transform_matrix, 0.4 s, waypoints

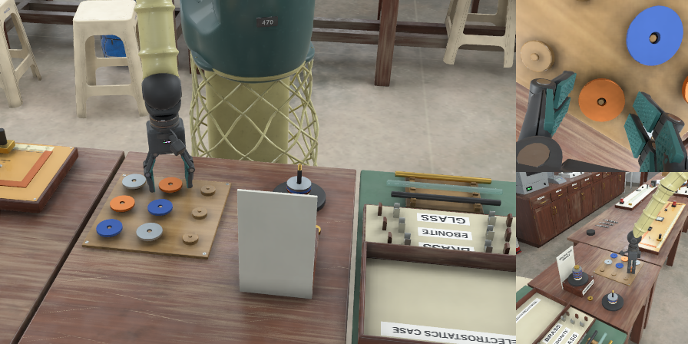R 667 -326 37, 0 0 -100, 0 -100 0, 72. Base. Camera 1991 -374 935, -82 16 -56, 19 98 0
matrix: 1.000 0.000 0.003 0.667 0.000 -1.000 0.000 -0.326 0.003 0.000 -1.000 0.037; gripper: 0.072
base: 0.000 0.000 0.000

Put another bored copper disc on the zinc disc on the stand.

matrix: 1.000 0.000 -0.001 0.667 0.000 -1.000 0.001 -0.326 -0.001 -0.001 -1.000 0.037; gripper: 0.045
